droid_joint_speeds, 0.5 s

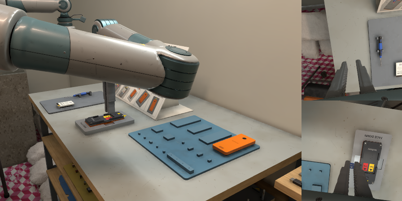R joints 66 54 -65 127 -98 102 96, 479 -272 78, 0 0 -100, 46 89 0, 11. L joints 98 25 -97 71 98 -89 -159, 733 172 158, 0 -1 -100, -41 -91 1, 23. Torso joints 706. Base. Camera -183 -810 402, 82 47 -33, 50 -87 0

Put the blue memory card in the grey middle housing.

[0.05, -0.20, -0.23, -0.04, -0.12, -0.10, 0.17, 0.93, 0.00, 0.00, 0.00, 0.00, 0.00, 0.00, 0.00, 0.82, 0.001, 0.000, 0.000, 0.000]
